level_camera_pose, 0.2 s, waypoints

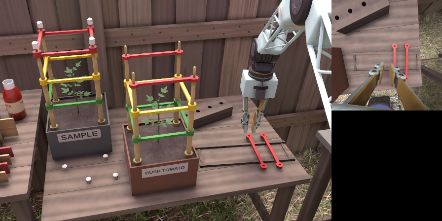R 356 853 1086, -1 100 -1, 100 0 -4, 21. Base. Camera 1000, 1 58 81, 100 -1 0
R589713522499600499600500496021 B500500500

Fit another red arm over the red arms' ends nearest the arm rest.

R597724523500600500600500507021
